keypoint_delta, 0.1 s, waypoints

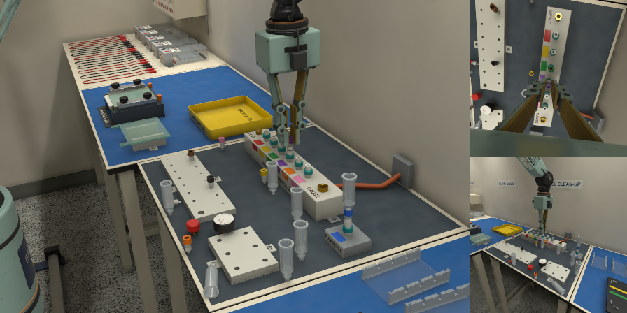R 91 483 1095, -1 100 -1, 93 1 36, 15. Base. Camera 600, -3 44 90, 100 7 0

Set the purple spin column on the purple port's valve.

R500503499504501503496501501 B500500500
